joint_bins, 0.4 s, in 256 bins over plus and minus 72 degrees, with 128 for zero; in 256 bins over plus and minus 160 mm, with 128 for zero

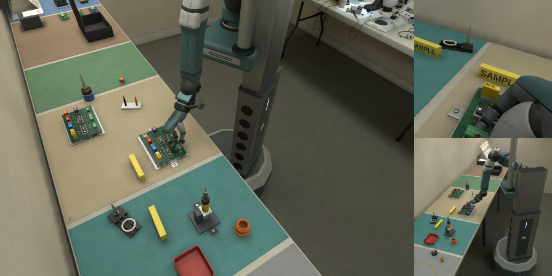R joints -92 55 117 -37 42, 9 544 35, -41 24 -88, 51 86 0, 0, tips 16 37 124, 16 58 125, 6 45 63. Torso joints 756. Base. Camera -425 1075 849, 33 -57 -75, -86 -51 1

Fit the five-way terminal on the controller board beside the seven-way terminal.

128 128 128 128 128 8 124 93 147 122 161 147 128 128 128 128 128 128 128
